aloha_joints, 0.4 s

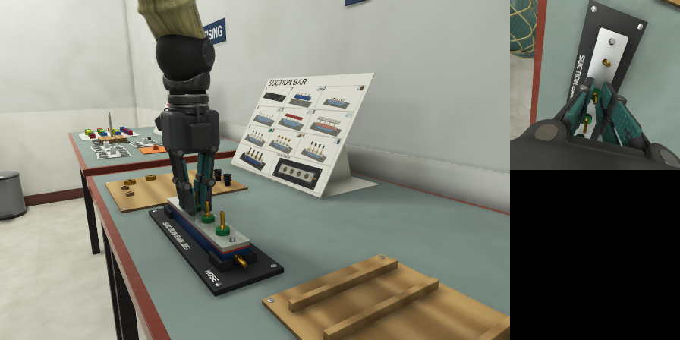R joints 141 10 12 117 -33 -29 127, 653 -182 839, 0 1 -100, 100 -9 0, 14. Torso joints 552. Camera 422 -679 1019, 57 79 -24, 81 -59 -2
[2.457, 0.181, 0.210, 2.044, -0.568, -0.509, 2.220, 0.13, 0.552]

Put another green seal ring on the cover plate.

[2.457, 0.181, 0.210, 2.043, -0.568, -0.509, 2.220, 0.28, 0.552]
